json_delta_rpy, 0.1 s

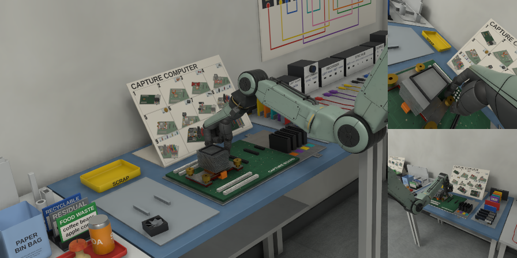R 710 80 854, -1 1 -100, 96 27 -1, 0, tips 5 44 149, 35 67 150, 9 54 84, -14 49 75. Base. Camera -389 1007 1493, 74 -56 -36, -63 -76 -11

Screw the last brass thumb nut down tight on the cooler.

{"arm": {"thumb": {"thumb_x": 1.0, "thumb_y": 0.0, "thumb_z": 0.0}, "index": {"index_x": -1.7, "index_y": 1.2, "index_z": -0.3}}}
